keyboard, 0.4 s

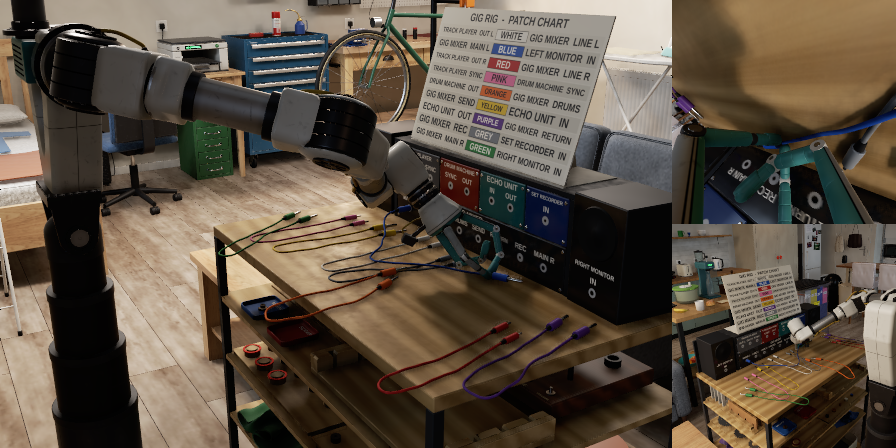R 294 579 1379, 61 74 -28, 24 16 96, 28, tips 0 -10 174, -38 -22 122, -5 5 172. Base. Camera 569, -1 31 95, 100 2 0

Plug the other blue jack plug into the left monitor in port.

> r2 x15
